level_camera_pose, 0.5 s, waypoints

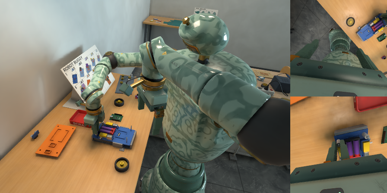R -184 653 615, 0 100 0, 21 0 98, 11. L 42 378 423, 0 100 0, -37 0 93, 110. Base. Camera 728, 5 57 82, 100 -9 0
R454663404500600500521500598011 L511594356500600500463500593110 B500500500

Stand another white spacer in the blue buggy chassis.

R454667404500600500521500598000 L510595356
